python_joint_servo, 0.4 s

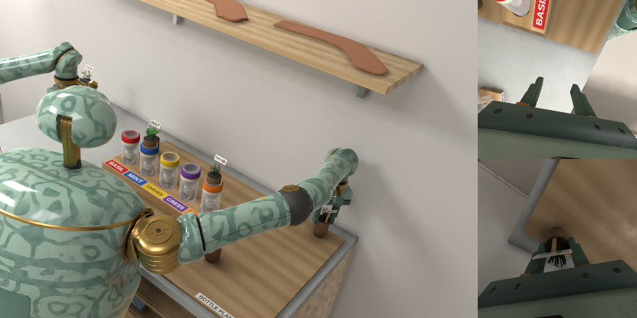R joints 123 49 -121 46 -103 105 107, 609 -519 68, -1 0 -100, -55 84 0, 42. L joints 133 60 -95 107 -119 132 -100, 472 306 181, 0 0 -100, -98 19 0, 54. Torso joints 207. Base. Camera -562 -595 929, 81 26 -52, 39 -91 15
right.servo_j([2.151, 0.850, -2.112, 0.805, -1.798, 1.841, 1.867])
right.gripper.move(0.042)
left.servo_j([2.316, 1.045, -1.650, 1.871, -2.073, 2.305, -1.746])
left.gripper.move(0.054)
torso.move(0.207)
base.move(0.000, 0.000, 0.000)

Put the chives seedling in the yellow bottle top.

right.servo_j([2.257, 0.806, -2.126, 0.902, -1.822, 1.929, 1.730])
right.gripper.move(0.040)
